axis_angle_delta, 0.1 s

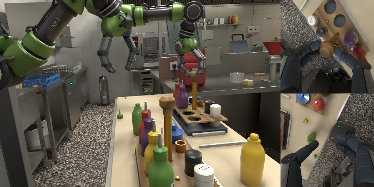R 415 -221 1184, 0 0 -100, -88 -47 0, 38, tips 0 -28 145, 12 27 147, -12 26 146. L 714 -34 1124, 22 -23 -95, -66 68 -32, 29, tips 0 23 145, 12 -23 146, -12 -23 146. Base. Camera 414 -814 1238, 9 97 -23, 99 -11 -5

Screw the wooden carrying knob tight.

right position: 0.0 0.0 0.0; thumb: 0.0 0.0 0.0; index: 0.0 0.0 0.0; middle: 0.0 0.0 0.1
left position: 0.3 0.1 0.0; rotation: 0.03 -0.02 -1.00 41.5; gripper: 1.4; thumb: 0.0 -1.6 -0.5; index: 0.0 1.1 -0.4; middle: 0.0 1.2 -0.4
base: 0.0 0.0 0.0
